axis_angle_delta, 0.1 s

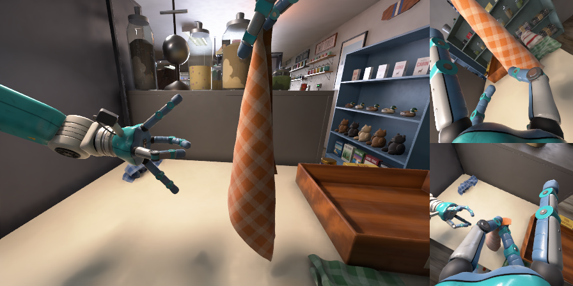R 450 -18 417, 77 28 -57, -4 -87 -49, 0, tips 0 -6 125, 83 0 119, 0 2 126, -75 0 122. L 475 126 209, 10 -99 -10, -99 -10 0, 34, tips 0 24 123, 96 0 109, 0 -24 123, -96 0 109. Base. Head 9 17. Camera 169 14 320, 94 14 -30, 15 -99 0

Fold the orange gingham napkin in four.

right position: -0.2 0.0 -0.1; rotation: -0.77 -0.25 0.58 6.8; thumb: 0.0 1.9 -1.2; index: 0.1 0.0 -0.1; middle: 0.0 -2.7 -1.7; ring: 0.0 0.0 0.0
left position: -0.1 0.0 -0.1; rotation: 0.05 -0.38 -0.92 1.2; gripper: 3.4; thumb: 0.0 0.0 0.0; index: 0.0 0.0 0.0; middle: 0.0 0.0 0.0; ring: 0.1 0.0 0.1
